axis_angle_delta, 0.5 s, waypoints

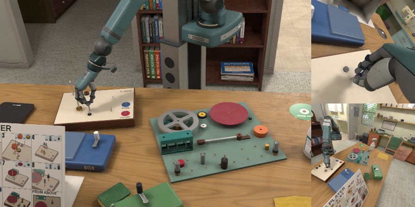R -128 -661 94, 0 1 -100, -29 -96 -1, 6, tips 16 36 124, 24 55 126, 6 58 124. Base. Camera 905 -1428 924, -54 62 -57, 78 62 -6

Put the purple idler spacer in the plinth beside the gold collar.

position: 0.2 -0.3 -0.2; rotation: -0.50 -0.57 0.65 0.1; gripper: 0.0; thumb: 0.1 0.9 -0.3; index: -0.2 -0.6 -0.2; middle: 0.0 -0.3 -0.1
base: 0.0 0.0 0.1
